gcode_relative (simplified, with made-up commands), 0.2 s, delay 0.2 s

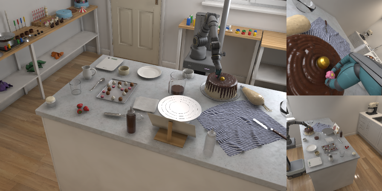R 521 240 139, 0 0 -100, 89 46 0, 10, tips 13 24 104, 12 56 105, 6 37 54. Base. Camera 2344 408 1162, -76 -31 -57, -39 92 1

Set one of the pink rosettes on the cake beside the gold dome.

G91 G1 X0.0 Y0.0 Z0.0 A0.0 B0.0 C0.0 S0.0
